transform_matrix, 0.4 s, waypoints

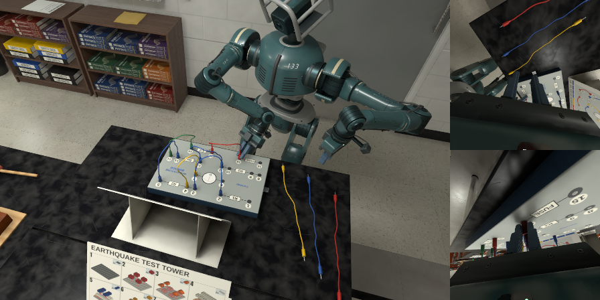R 349 -12 861, 62 -16 -77, 24 97 -1, 12. L 363 337 1084, -3 -15 -99, 97 -26 0, 26. Base. Camera 1158 445 1883, -57 -38 -73, -58 82 2
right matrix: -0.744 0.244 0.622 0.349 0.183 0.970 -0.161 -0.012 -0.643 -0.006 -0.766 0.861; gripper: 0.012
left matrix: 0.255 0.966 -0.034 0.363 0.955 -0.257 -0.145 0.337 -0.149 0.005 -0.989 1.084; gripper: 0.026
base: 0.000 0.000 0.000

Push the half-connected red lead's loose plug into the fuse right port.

right matrix: -0.745 0.246 0.620 0.348 0.184 0.969 -0.163 -0.012 -0.641 -0.007 -0.768 0.863; gripper: 0.022
left matrix: 0.256 0.966 -0.034 0.363 0.955 -0.258 -0.145 0.337 -0.149 0.005 -0.989 1.084
base: 0.000 0.001 0.000
